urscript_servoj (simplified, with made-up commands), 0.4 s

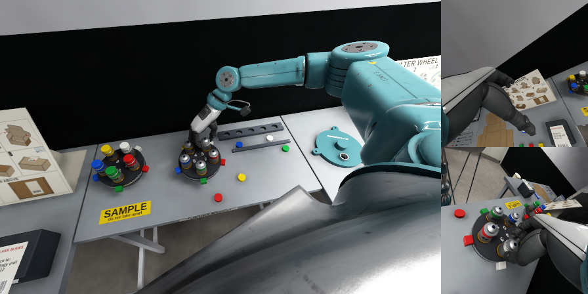R joints 82 50 -97 93 113 -51 -59, 450 -186 117, 0 -1 -100, 3 100 -1, 24, tips 15 26 124, 24 66 125, 6 65 125. L joints 108 58 -49 97 80 -112 33, 446 351 529, 0 0 -100, -100 0 0, 96, tips 15 12 123, 21 -106 124, 4 -106 125. Torso joints 392. Base. Head -31 54. Camera 105 -38 589, 51 -31 -81, -52 -85 0
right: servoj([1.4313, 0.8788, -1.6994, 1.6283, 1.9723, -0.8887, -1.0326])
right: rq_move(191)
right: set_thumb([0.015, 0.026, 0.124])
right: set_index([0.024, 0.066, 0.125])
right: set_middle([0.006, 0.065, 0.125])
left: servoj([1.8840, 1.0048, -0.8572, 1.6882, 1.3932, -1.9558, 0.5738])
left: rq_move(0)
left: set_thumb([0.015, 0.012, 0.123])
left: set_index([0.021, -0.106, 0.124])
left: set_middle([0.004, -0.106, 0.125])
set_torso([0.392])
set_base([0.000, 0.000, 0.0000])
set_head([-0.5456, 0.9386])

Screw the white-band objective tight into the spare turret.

right: servoj([1.5346, 0.9860, -1.8770, 1.9198, 1.3369, -0.5898, 0.0519])
right: rq_move(230)
right: set_thumb([0.017, 0.045, 0.118])
right: set_index([0.023, 0.056, 0.123])
right: set_middle([0.006, 0.053, 0.121])
left: servoj([1.8856, 1.0042, -0.8573, 1.6891, 1.3932, -1.9577, 0.5749])
set_base([0.000, 0.000, -0.0005])
set_head([-0.5428, 0.9384])
